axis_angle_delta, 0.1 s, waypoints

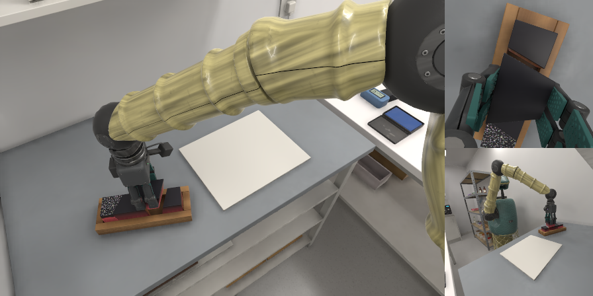R 667 156 962, 0 0 -100, -98 22 -1, 54. Camera 247 110 1568, 60 -22 -76, -37 -93 -2

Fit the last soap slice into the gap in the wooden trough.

position: -0.1 0.0 -1.8; rotation: -0.70 -0.71 -0.08 0.1; gripper: 4.4
